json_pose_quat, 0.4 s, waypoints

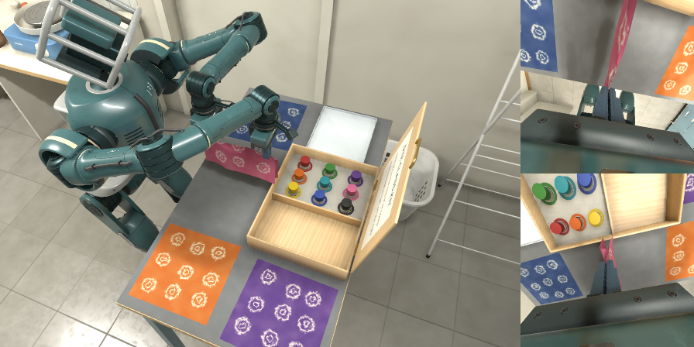R 479 70 204, 0 0 -100, 0 -100 0, 2. L 294 70 205, -1 1 -100, 0 -100 -1, 2. Base. Camera 789 -618 1091, -27 55 -79, 92 38 -5
{"right": {"position": [0.479, 0.070, 0.204], "rotation": [0.002, 1.000, 0.001, -0.002], "gripper": 0.002}, "left": {"position": [0.294, 0.070, 0.205], "rotation": [0.004, -1.000, 0.002, 0.006], "gripper": 0.002}, "base": [0.000, 0.000, 0.000]}

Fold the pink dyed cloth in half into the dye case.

{"right": {"position": [0.479, 0.069, 0.204], "rotation": [-0.001, 1.000, 0.000, 0.000], "gripper": 0.003}, "left": {"position": [0.293, 0.070, 0.206], "rotation": [-0.003, -1.000, 0.002, 0.005], "gripper": 0.003}, "base": [0.009, 0.004, 0.000]}
